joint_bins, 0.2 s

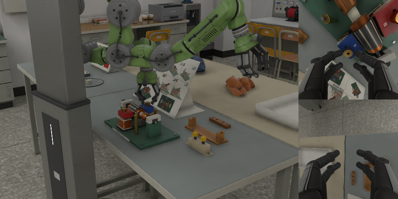R joints 55 -7 81 59 128 137 -95, 374 -614 1122, 25 -35 -90, -94 15 -32, 41, tips 19 -29 147, 18 29 147, -18 29 147, -18 -29 147. L joints -68 -29 85 48 41 -134 63, 255 -137 921, 12 9 -99, -61 79 0, 28, tips 19 22 147, 18 -22 147, -18 -21 147, -18 22 146. Torso joints 757. Base. Camera -820 -1282 1488, 65 68 -34, 72 -69 -2

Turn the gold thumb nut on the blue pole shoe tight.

128 128 129 127 127 129 127 84 128 128 128 128 128 128 128 128 128 128 128 128 131 135 127 122 149 108 229 57 127 127 128 128 128 128 128 129 128 128 128 128 127 128 128 128
